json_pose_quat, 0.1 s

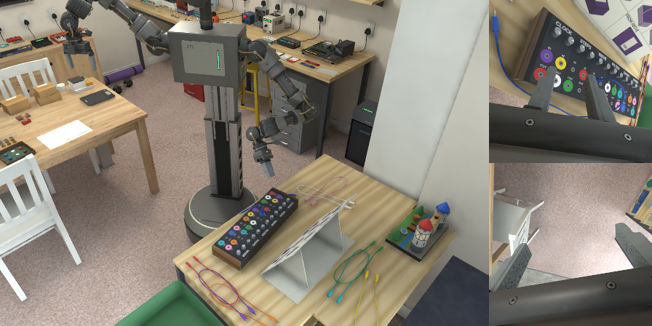R 371 -513 1388, 0 0 -100, 0 100 0, 110. L 453 405 964, 55 47 -69, 83 -25 49, 37. Base. Camera 1812 629 2115, -76 -20 -62, -24 97 -2
{"right": {"position": [0.371, -0.513, 1.388], "rotation": [0.000, 0.000, -1.000, 0.000], "gripper": 0.110}, "left": {"position": [0.453, 0.405, 0.964], "rotation": [0.006, 0.687, 0.611, 0.394], "gripper": 0.037}, "base": [0.000, 0.000, 0.000]}

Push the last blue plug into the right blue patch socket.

{"right": {"position": [0.372, -0.513, 1.388]}, "left": {"position": [0.424, 0.444, 0.948], "rotation": [-0.070, 0.760, 0.521, 0.383]}, "base": [0.000, 0.000, 0.001]}
